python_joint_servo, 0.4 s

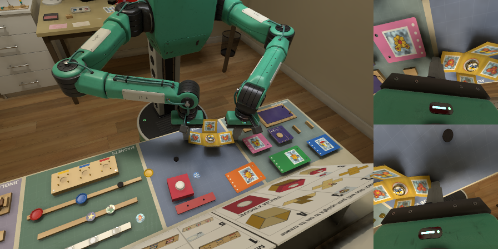R joints 82 47 -87 104 83 -88 83, 580 -233 19, 1 0 -100, -45 -90 -1, 0. L joints 89 4 -97 65 -87 83 -145, 670 -57 18, -1 -1 -100, -44 -90 1, 0. Torso joints 522. Base. Camera 995 -496 624, -57 36 -74, 49 87 5
right.servo_j([1.424, 0.826, -1.512, 1.815, 1.451, -1.536, 1.449])
right.gripper.move(0.000)
left.servo_j([1.555, 0.070, -1.694, 1.136, -1.526, 1.441, -2.539])
left.gripper.move(0.000)
torso.move(0.522)
base.move(0.000, 0.000, 0.000)

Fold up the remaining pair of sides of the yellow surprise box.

right.servo_j([1.359, 0.939, -1.397, 1.886, 1.497, -1.302, 1.393])
left.servo_j([1.496, 0.144, -1.546, 1.136, -1.371, 1.395, -2.639])
